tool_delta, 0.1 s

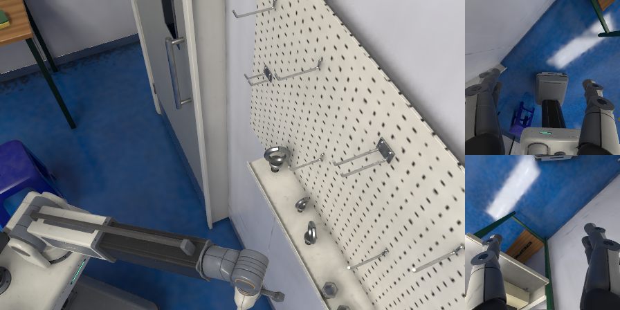R -83 1173 -27, 0 100 0, 36 0 93, 126, tips 0 -75 146, 12 74 147, -12 74 147. L 39 1146 291, 0 100 0, -36 0 -93, 126, tips 0 75 145, 12 -74 147, -12 -74 147. Camera 2254, 0 85 53, 100 0 0

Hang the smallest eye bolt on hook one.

R500501496 L500500496
